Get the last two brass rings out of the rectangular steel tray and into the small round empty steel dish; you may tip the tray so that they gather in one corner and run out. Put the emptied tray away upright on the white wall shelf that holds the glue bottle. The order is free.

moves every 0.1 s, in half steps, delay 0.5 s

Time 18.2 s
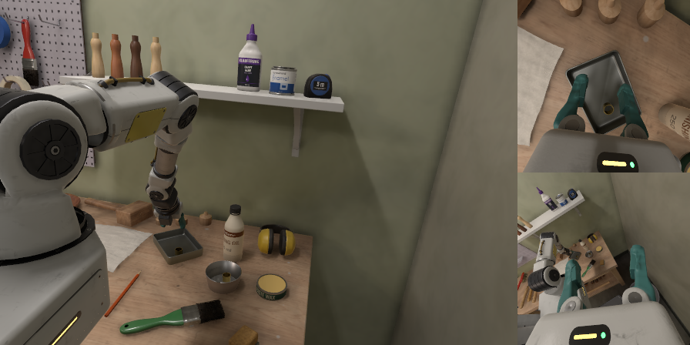C518 R508475259539534586589512455072e446508171 L443618464502585553600500496043e460515388

L512554477
L501556490500502500500
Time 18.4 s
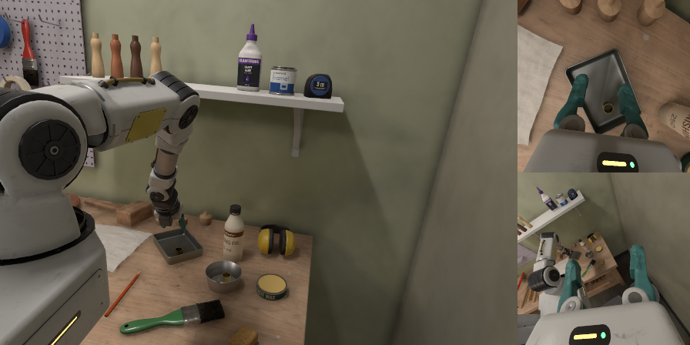C518 R507475259539534585589512455072e446508171 L444619462502585553600500496043e462515387

L499546497
L498528499
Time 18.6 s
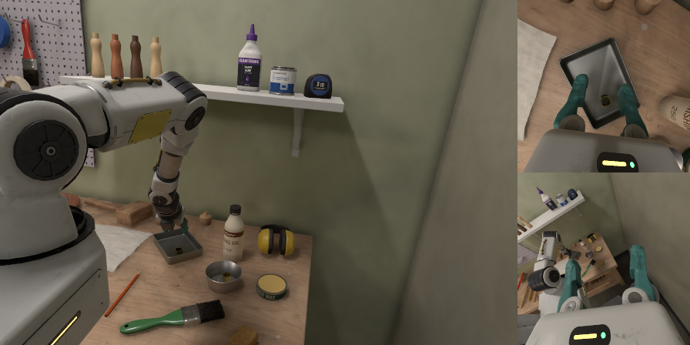C518 R508475259539534585588512455072e446508171 L448621457504586552600500493043e467515386

L498510499
L499500497
